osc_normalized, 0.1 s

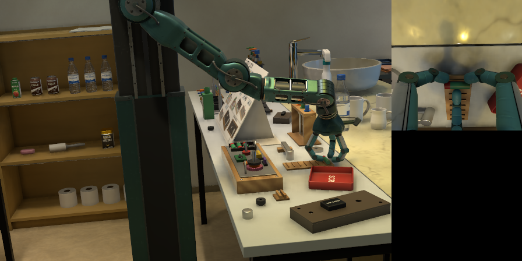R 109 547 830, 0 0 -100, 86 -50 0, 32, tips 0 -25 137, 21 12 136, -21 12 137. Base. Camera 1619 58 1373, -96 5 -26, 7 100 -7

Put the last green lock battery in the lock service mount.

[0.000, 0.000, 0.000, 0.000, 0.000, 0.000, 0.60, 0.000, 0.016, 0.000, -0.013, -0.007, 0.000, 0.017, -0.008, 0.000, 0.000, 0.000, 0.000]
